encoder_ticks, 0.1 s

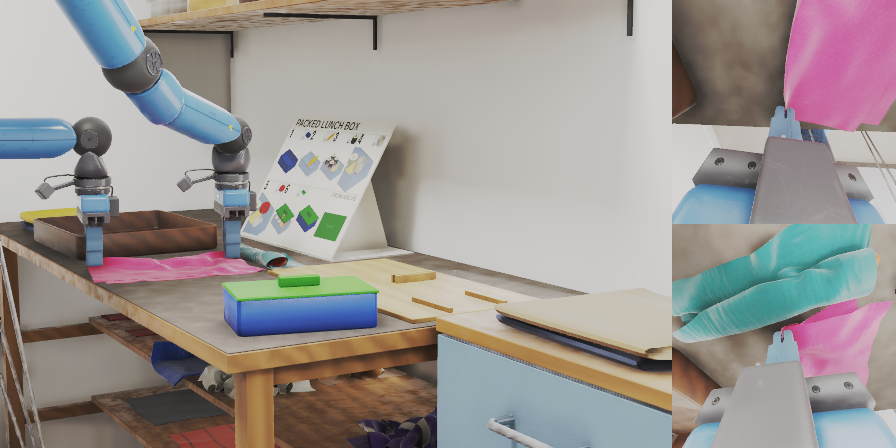R joints -29 37 36 2 -71 44, 556 55 24, 1 4 -100, -27 -96 -4, 2. L joints -25 -17 107 -3 -90 10, 306 123 24, 1 5 -100, -26 -96 -5, 2. Torso joints 759. Base. Camera -421 -1776 344, 55 83 -13, 83 -55 -1
1719,2472,2452,2071,1238,2546,2,1766,1854,3263,2017,1019,2159,2,759,0,0,2048

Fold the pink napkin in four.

1715,2489,2407,2079,1275,2545,0,1775,1851,3255,2006,1034,2151,0,759,0,0,2048
